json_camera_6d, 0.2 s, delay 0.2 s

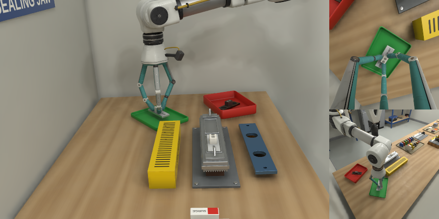R -19 -5 1100, 7 93 36, -83 25 -50, 18, tips 0 -12 199, 15 8 199, -16 8 199. Base. Camera 429, -7 -93 -36
{"arm": {"position": [-0.019, -0.005, 1.100], "rotation": [0.560, 0.266, -0.785, -0.826, 0.254, -0.503], "gripper": 0.018, "thumb": [0.000, -0.012, 0.199], "index": [0.015, 0.008, 0.199], "middle": [-0.016, 0.008, 0.199]}, "base": [0.000, 0.000, 0.000]}

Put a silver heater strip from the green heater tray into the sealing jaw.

{"arm": {"position": [-0.020, -0.015, 1.096], "rotation": [0.560, 0.265, -0.785, -0.826, 0.254, -0.504], "gripper": 0.004, "thumb": [0.000, -0.009, 0.198], "index": [0.009, 0.006, 0.197], "middle": [-0.010, 0.006, 0.197]}, "base": [0.000, 0.000, 0.000]}
